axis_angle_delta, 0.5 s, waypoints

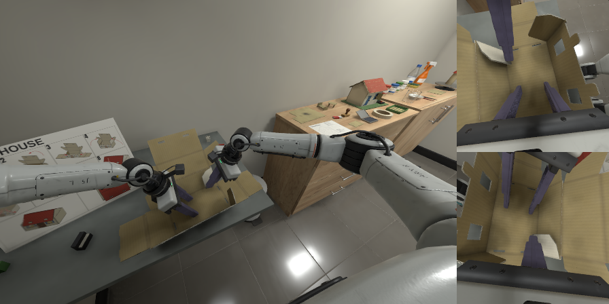R 544 -102 40, 19 41 -89, 96 9 25, 0. L 489 -12 18, 4 -40 -92, -100 -9 0, 60. Base. Camera 148 -30 540, 72 -28 -64, -36 -93 0

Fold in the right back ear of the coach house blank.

right position: -1.7 -4.5 0.1; rotation: 0.13 0.96 0.25 5.7
left position: -0.3 -0.1 -1.0; rotation: 0.34 0.47 -0.82 0.4; gripper: 6.0
base: 0.0 0.0 0.0
